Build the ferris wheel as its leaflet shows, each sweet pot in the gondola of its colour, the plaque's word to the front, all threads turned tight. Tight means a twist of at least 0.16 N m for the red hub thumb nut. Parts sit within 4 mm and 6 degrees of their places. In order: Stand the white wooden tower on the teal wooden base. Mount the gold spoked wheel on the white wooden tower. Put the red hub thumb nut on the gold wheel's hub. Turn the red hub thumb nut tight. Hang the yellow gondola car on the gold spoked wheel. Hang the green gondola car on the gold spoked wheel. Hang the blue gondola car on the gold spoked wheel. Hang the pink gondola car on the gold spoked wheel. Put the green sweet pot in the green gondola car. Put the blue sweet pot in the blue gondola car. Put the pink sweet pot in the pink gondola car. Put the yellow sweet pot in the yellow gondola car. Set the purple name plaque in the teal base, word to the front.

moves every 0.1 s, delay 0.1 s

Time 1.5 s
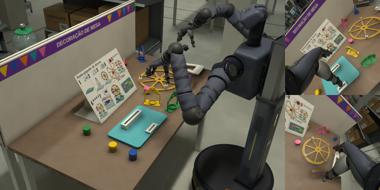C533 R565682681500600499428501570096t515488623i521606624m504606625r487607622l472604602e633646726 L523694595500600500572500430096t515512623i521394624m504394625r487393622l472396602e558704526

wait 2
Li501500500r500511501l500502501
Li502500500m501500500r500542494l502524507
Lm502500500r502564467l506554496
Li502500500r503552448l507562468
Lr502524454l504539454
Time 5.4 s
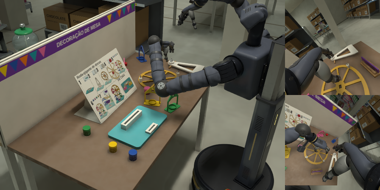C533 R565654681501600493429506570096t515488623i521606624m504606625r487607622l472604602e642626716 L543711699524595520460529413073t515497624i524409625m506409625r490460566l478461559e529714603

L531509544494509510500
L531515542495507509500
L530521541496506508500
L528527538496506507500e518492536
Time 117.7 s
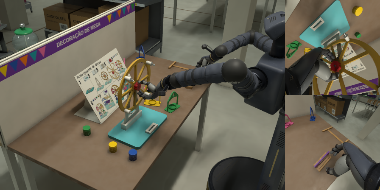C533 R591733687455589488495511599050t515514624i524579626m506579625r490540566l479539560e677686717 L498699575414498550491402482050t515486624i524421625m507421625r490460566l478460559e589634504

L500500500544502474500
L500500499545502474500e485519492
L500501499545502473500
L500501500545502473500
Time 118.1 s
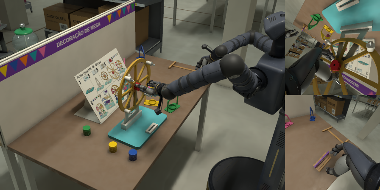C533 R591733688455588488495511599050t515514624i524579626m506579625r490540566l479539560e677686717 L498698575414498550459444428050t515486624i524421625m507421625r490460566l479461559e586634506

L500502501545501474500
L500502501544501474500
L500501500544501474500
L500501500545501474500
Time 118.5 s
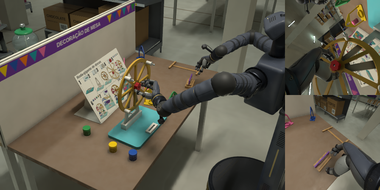C533 R591733688455589488495511599050t515514624i524579626m506579625r490540566l479539560e677686717 L498698575414498551450518415050t515486624i524421625m507421625r490460566l479461559e579649500

L501501501545501474500
L501501502545501473500
L500501502545501473500
L500501501545501474500
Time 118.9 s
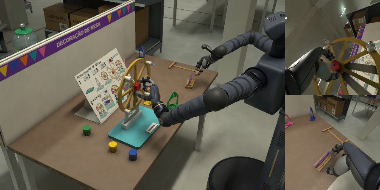C533 R591733688455589488495511599050t515514624i524579626m506579625r490540566l479539560e677686717 L498698575414498551470582452050t515486624i524421625m507421625r490460566l479461559e573665497

L501500501544501474500
L501500501538500477500
L501500501528500483500
L501500501517500490500
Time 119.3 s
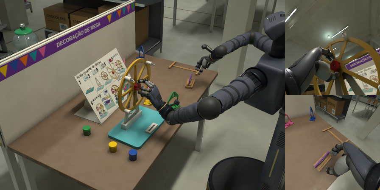C533 R591733688455589488495511599050t515514624i524579626m506579625r490540566l479539560e676686717 L498698575414498551505599513050t515486624i524421625m507421625r490460566l479461559e569675499

L500500500509500495500
L500500500504500497500
L500500500502500499500
hold
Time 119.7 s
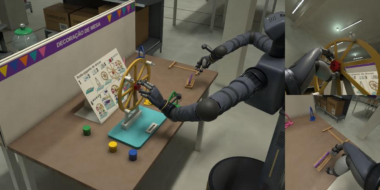C533 R591733688455589488495511599050t515514624i524579626m506579625r490540566l479539560e676686717 L498698575414498551515594530050t515486624i524421625m507421625r490460566l479461559e568677499

hold
L498500501503500498500t500495500i500505500m500505500
L497500502506501496500t500488500i500512500m500512500
L498500503506501496500
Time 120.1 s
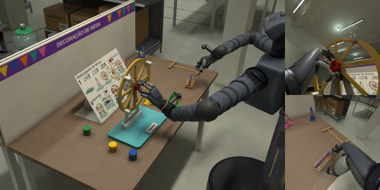C533 R591733688455589488495511599050t515514624i524579626m506579625r490540566l479539560e676686717 L497698575414498551516593532049t515485624i524422625m507422625r490460566l479461559e568678500

L499500502504500498500t500493500i500506500m500503500
L499500501502500499500t501494499i499501500m499502499r500500499l500500499
Lt502482495i498507498m499508496r500500497l500500498
L500500500498500500500t503471490i498513496m499514494l501500497
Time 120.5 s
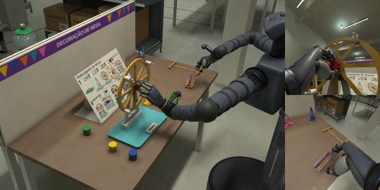C533 R591733688455589488495511599050t515514624i524579626m506579625r490540566l479539560e676686717 L497698576414498551520590538035t515478624i524429626m507428626r490460566l479461559e567679500

L500499500494500503500t503472491i498514496r500500497
L500499499479500513500t502474493m500514496r500500497l501499497
L500499499464499523500t501480495i499511498m500511497
L500499500456499527500t501478494m500512497r500500497l500500498
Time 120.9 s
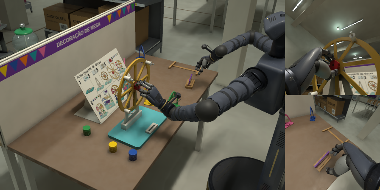C533 R591733688455589488495511599050t515514624i524579626m506579625r490540566l479539560e676686717 L496698576414498551513596525032t515476624i523430625m506429624r490460562l479461556e568678499

L500500500454499528500t502475492i499513497m500513496r500500497l500500498
L501499500454499528500t502472491i498514496m500514495l500500498
L501499500454499528500t502470490i498515496m500515494r500499497l500499498
L500500500454499528500t502474492i498513496m499513495l500499498
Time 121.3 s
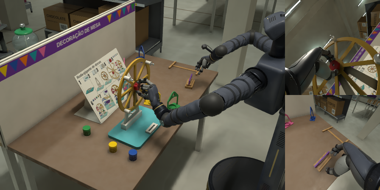C533 R591733688455589488495511599050t515514624i524579626m506579625r490540566l479539560e676686717 L496698576414498551474588460032t516477624i524430625m506430625r491460559l479460553e571668498

L500500500454499528500t502472491i499514496m499514495
L500499500454499527500t501479495i499510498m499511497r499499499l500499499
L500499500454499527500e516463507
L501500500454500527500r499499499
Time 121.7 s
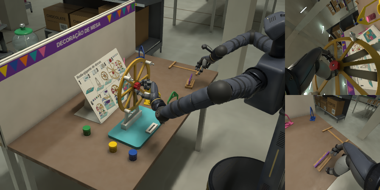C533 R591733688455589488495511599050t515514624i524579626m506579625r490540566l479539560e676686717 L496698576414498551451526417032t515477624i524430625m506430625r490459557l479459551e577653499

L501500500455500527500t501477493i499511497m500511496r500498499
L500499501455499527500t501479494i499510497m500510496
L500500501454499527500t501477493m500511496
L500500501454499527500e514477511
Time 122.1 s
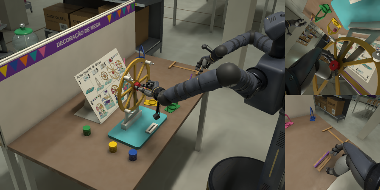C533 R591733688455589488495511599050t515514624i524579626m506579625r490540566l479539560e676686717 L496698576414497551457449426032t515477624i524431625m506430625r490457556l478458551e584637504

L501500500455499527500t501474492i498511497m500512496
L501501500455499527500t501470490i498513497m500513495
L500501500456498526500t501469490m500514495e494504499
L500500501465498520500
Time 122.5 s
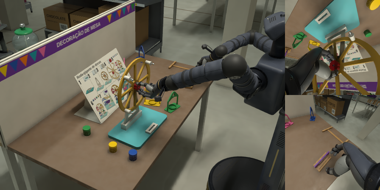C533 R591733688455589488495511599050t515514624i524579626m506579625r490540566l479539560e676686717 L496698576415497552490403479032t515477624i523431625m506430625r490457556l478458551e588632506

L500500501476499514500t501470490i499514496
L500500501486499509500
L500500500493499505500
hold
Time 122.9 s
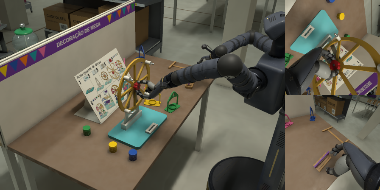C533 R591733688455589488495511599050t515514624i524579626m506579625r490540566l479539560e676686717 L496698576414498551514403519032t518477624i524430625m506431625r490457556l478458551e584633508

Lt497470490i498516496e499505497
L500500500499500500500
hold
hold
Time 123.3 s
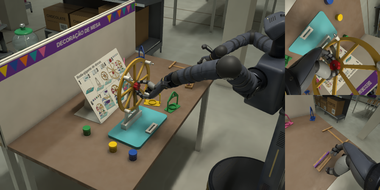C533 R591733688455589488495511599050t515514624i524579626m506579625r490540566l479539560e677686717 L496698576414498551515403521032t518477624i523430625m506431625r490457556l478458551e584634508

hold
L500500500488500508500t496470490
L500500500478500514500
L500500500479500513500e487498514
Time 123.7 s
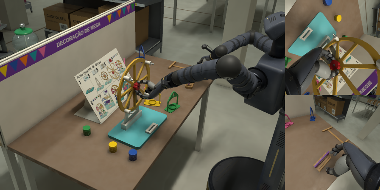C533 R591733688455589488495511599050t515514624i524579626m506579625r490540566l479539560e677686717 L496698576414498551516404523032t518477624i523429625m506431625r490457556l478458551e583634508

L500500500485499510500t494470490
L500500500490499506500
L500500500494500503500
L500499499497500502500
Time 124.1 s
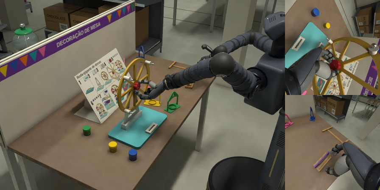C533 R591733688455589488495511599050t515514624i524579626m506579625r490540566l479539560e676686717 L496698576414498551531418549031t518477624i523429625m505432625r490457556l478458551e578633513

L500499499498500502500t493471490m501511496
hold
hold
L500499499496500503500t492471490
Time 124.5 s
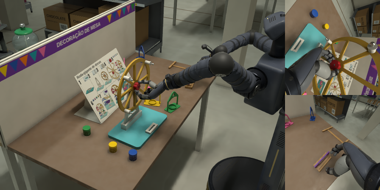C533 R591733688455589488495511599050t515514624i524579626m506579625r490540566l479539560e676686717 L496698576414498551532420550031t518476624i523429625m505432625r490457556l478458551e578633513

L500499499493500505500
L500499500492500505500
L500499500494500504500t491471489e497496508
L500498499
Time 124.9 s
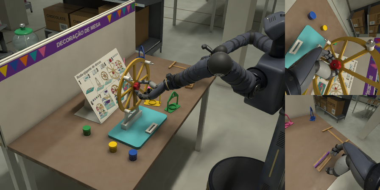C533 R591733688455589488495511599050t515514624i524579626m506579625r490540566l479539560e677686717 L496698576414498552535425555031t518476624i523429626m506432625r490457556l478458551e577633514

hold
L500498499498500501500t490471489m501510496
hold
hold
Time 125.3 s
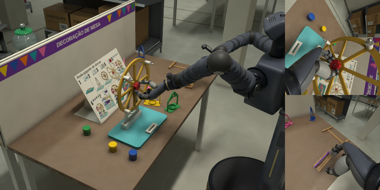C533 R591733688455589488495511599050t515514624i524579626m506579625r490540566l479539560e676686717 L496698576414498551536426557031t518476624i523428626m506432625r490457556l478458551e577632516

L500499499505500498500t496479494i500513497m501508497
L500499499511500494500t497493498i500505499m500503499
L501499498513500493500t501501500i500499500m500499500
L503499498511500493500t501502500i499498500m499498500
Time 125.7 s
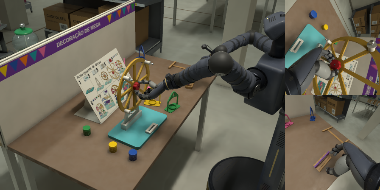C533 R591733688455589488495511599050t515514624i524579626m506579625r490540566l479539560e676686717 L496698576414498551532420551032t517476624i523428626m506432625r490457556l478458551e578633513

L509499495507500496500t502503500i499496500m500497500
L515500491t502504500i500495500m500497500
L519501489t499510500i500491500m500489500r500502504l500500503e515504484
L518500489t498508500i501494500m500490500r500501503l500501503e515503485
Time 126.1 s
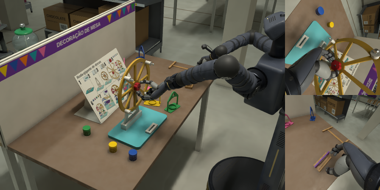C533 R591733688455589488495511599050t515514624i524579626m506579625r490540566l479539560e676686717 L500698574414498551527413541039t518480624i522424626m506428625r490457556l478458551e583634508

L515500492501500497500r500502507l501502506e514499490
L511500494503499494500m501498500r500501504e513496494
L510500497505497491500r500500504l500500503e513495497
L510500499507496488500t499500500r500500502l500500502e513494499
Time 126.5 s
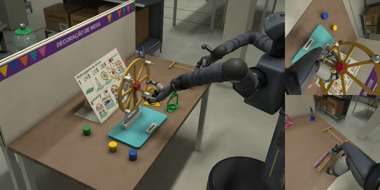C533 R591733688455589488495511599050t515514624i524579626m506579625r490540566l479539560e677686717 L506698570414500551524412540054t516488624i523418626m506418625r490459561l479460556e589634503

L510499502508496485500r500500502l500500502e512496497
L510499503509496484500e509501494
L510500504511497484500r500500502e506507490
L510501505511497485500r500501501l500501501e504507491
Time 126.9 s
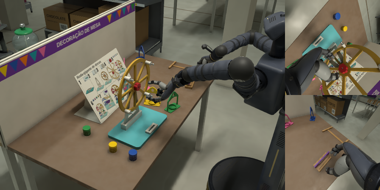C533 R591733688455589488495511599050t515514624i524579626m506579625r490540566l479539560e677686717 L511699570412513546501404529055t515488624i523418626m507418625r490459565l479460559e594633502

L510502505511496485500r500501501
L510503506511496485500
L509502507512497485500
L509503508513497486500
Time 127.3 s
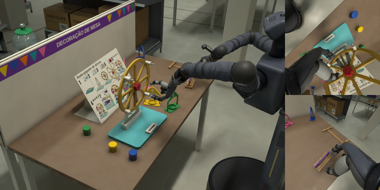C533 R591733688455589488495511599050t515514624i524579626m506579625r490540566l479539560e676686717 L515700572413523544481403514055t515488624i523418626m507418625r490460566l478461560e596635499

L508504507513496486500
L508505507513496486500
L507505508513496487500
L507505509514495488500
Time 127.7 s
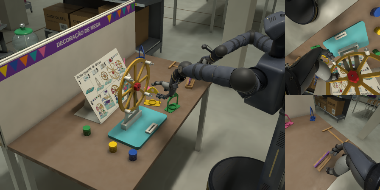C533 R591733688455589488495511599050t515514624i524579626m506579625r490540566l479539560e676686717 L519702576417534545459409492055t515488624i523418626m507418625r490460566l478461560e595641495

L507507509514495488500
L507507510514495489500
L506507510514494489500
L506508511514494489500
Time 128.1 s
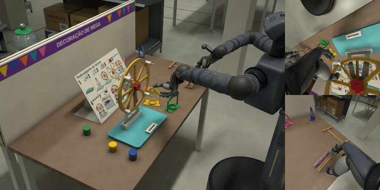C533 R591733688455589488495511599050t515514624i524579626m506579625r490540566l479539560e677686717 L522705580420538547445422470055t515488624i523418626m507418625r490460566l478461560e593647492

L506509512514493490500e497507498
L506509513514492490500e496505500
L506510514514491490500
L506510516514491491500
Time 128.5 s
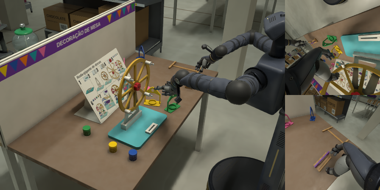C533 R591733688455589488495511599050t515514624i524579626m506579625r490540566l479539560e677686717 L524708585421541546439440449055t515488624i523418626m507418625r490460566l478461560e591651491

L507511518513490491500
L506510520512489491500
L507511522511488490500
L507511524511488490500
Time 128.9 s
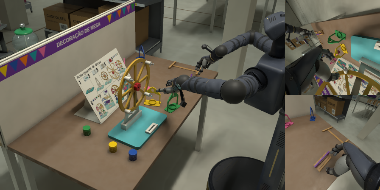C533 R591733688455589488495511599050t515514624i524579626m506579625r490540566l479539560e676686717 L527713592420543542441460430055t515488624i523418626m507418625r490460566l478461560e587650494

L507510526510489491500
L507510527508489491500e477470544
L507511530507488491500e474474550
L507512534507487490500
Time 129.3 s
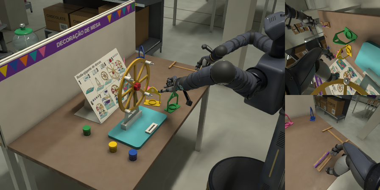C533 R591733688455589488495511599050t515514624i524579626m506579625r490540566l479539560e676686717 L530718603420549535451480415055t515488624i523418626m507418625r490460566l478461560e578637509

L507513539506487489500
L507514542504487488500e474495558
L505514540503488489500e476505547
L501514535502491490500e479513533
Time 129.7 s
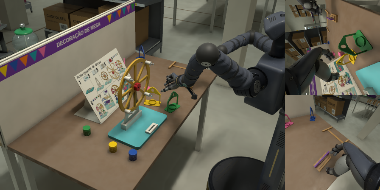C533 R591733688455589488495511599050t515514624i524579626m506579625r490540566l479539560e676686717 L532724618423560523467494406055t515488624i523418626m507418625r490460566l478461560e566631534

L497512525502494492500e483516519
L495510515501496495500e486516508
L495506508501497497500
L496504504
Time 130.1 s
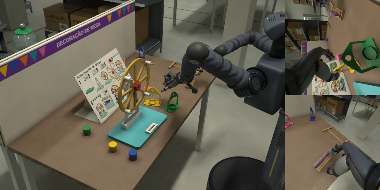C533 R591733688455589488495511599050t515514624i524579626m506579625r490540566l479539560e676686717 L532730629429568515478499402055t515488624i523418626m507418625r490460566l478461560e558637545

hold
L499500500
L500500500500500499500
hold
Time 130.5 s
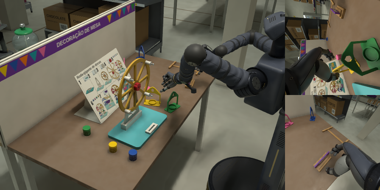C533 R591733688455589488495511599050t515514624i524579626m506579625r490540566l479539560e676686717 L530731630429569515479500402055t515488624i523418626m507418625r490460566l478461560e557638545

L500500500
Lt500498500i500502500m500502500
L499502500t500490500i500510500m500510500
L496504500t500488500i500512500m500512500
L493508501t500489500i500512500m500512500
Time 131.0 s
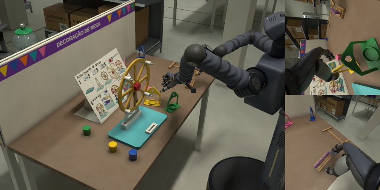C533 R591733688455589488495511599050t515514624i524579626m506579625r490540566l479539560e677686717 L530732630430570515479500402049t515485624i523421626m507421625r490460566l478461560e557639545

L490511502500500501500t500491500m500505500
L488512502t500498500i500505500m500505500
L488512503t500498500
L490510502t500498499i500504499m500503499
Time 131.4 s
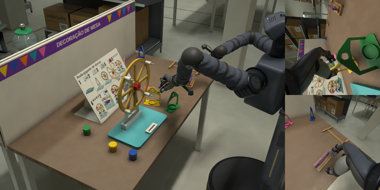C533 R591733688455589488495511599050t515514624i524579626m506579625r490540566l479539560e677686717 L526736631429569515479500402026t515474624i523433626m507432626r490460566l478461560e554643546

L492508501t500501500i500501500m500501500
L495505501t500497499i500502499m500502499
L498502501t501491498i500504499m500505499r500500498l501499498
Lt501484496i499507498m499508497r500500497l501500497
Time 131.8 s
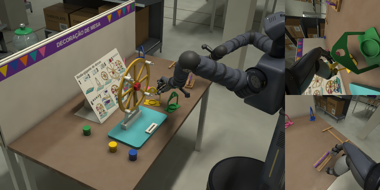C533 R591733688455589488495511599050t515514624i524579626m506579625r490540566l479539560e676686717 L523740632429569515479500402023t515473624i523436625m507435625r490460566l478461560e552647546

L500500500t500503501i500498501m500498501r500500499l501500499
Lt499507502r500500502l500500501
Lt499509503r500500502
Lt500502501i500501500m500501500
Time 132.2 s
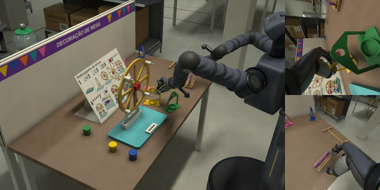C533 R591733688455589488495511599050t515514624i524579626m506579625r490540566l479539560e676686717 L522740632429569515479500402017t515469623i523437625m506437625r490460564l479461558e552647546

Lt500495501i500506500m500505500
Lt500494500
Lt500494500i500506500m500505500
Lt500494500i500506500m500505500
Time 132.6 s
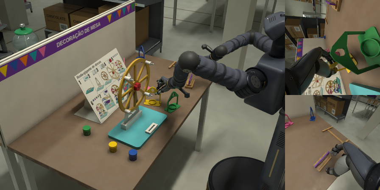C533 R591733688455589488495511599050t515514624i524579626m506579625r490540566l479539560e676686717 L522740632429569515479500402013t515468625i523440626m506439625r490460566l479461559e552647546

Lt500495500i500506500m500505500
Lt500495500i500506500m500505500
Lt500499499i500502499m500505499
Lt500495498i499504498m500502499
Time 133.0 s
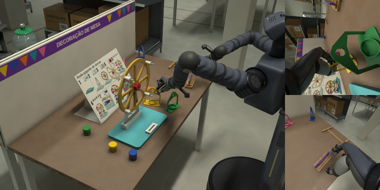C533 R591733688455589488495511599050t515514624i524579626m506579625r490540566l479539560e676686717 L522740632429569515479500402004t515463625i524445627m506444626r490460566l479461559e552647546

Lt502478491i497511495m499508495r500500499l500500499
Lt505464483i496517493m499514492r500500497l500500497
Lt506458477i495521490m498518489l501500497
Lt506460477r500500497
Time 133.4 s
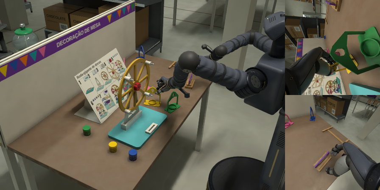C533 R591733688455589488495511599050t515514624i524579626m506579625r490540566l479539560e676686717 L522740632429569515479500402000t515462624i524447626m508446625r490460564l479461558e552647546

Lr500500497l501499498
Li494521489l500500498
Li494522489r500500497l500500498
Lr500500497l500500498
hold
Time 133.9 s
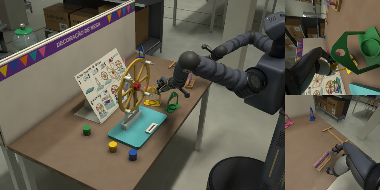C533 R591733688455589488495511599050t515514624i524579626m506579625r490540566l479539560e676686717 L522740632429569515479500402000t515461624i524447626m507446625r490460560l479461555e552647546

Lt507461477r500499498l500499498
hold
hold
Lr499499499l500499499
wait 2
L501500500r500499499l500499499
L501493500
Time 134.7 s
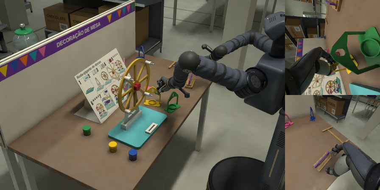C533 R591733688455589488495511599050t515514624i524579626m506579625r490540566l479539560e676686717 L522740632429569515479500402000t515461624i524447626m507446625r490459557l478459551e552647546

L500483500
L500476500
L500474500
L498471500500500498500
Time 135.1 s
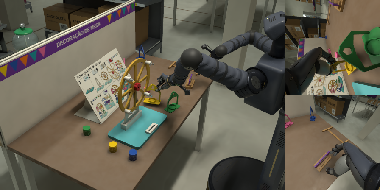C533 R591733688455589488495511599050t515514624i524579626m506579625r490540566l479539560e676686717 L522734632429569515479500402000t515461624i524447626m507446625r490458556l478458551e554642545

L495467499501501495500
L495460494503501491500
L497453486505502488500
L504452477506502486500
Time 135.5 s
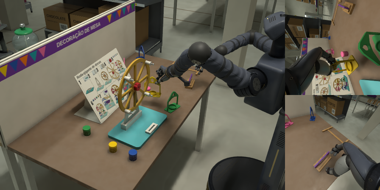C533 R591733688455589488495511599050t515514624i524579626m506579625r490540566l479539560e677686717 L521720631435574517478504402000t515461624i524447626m507446625r490458556l478458551e562633540

L513457468506501485500
L520465462506500486500
L524472458506499487500
L525481455506497488500e540502456
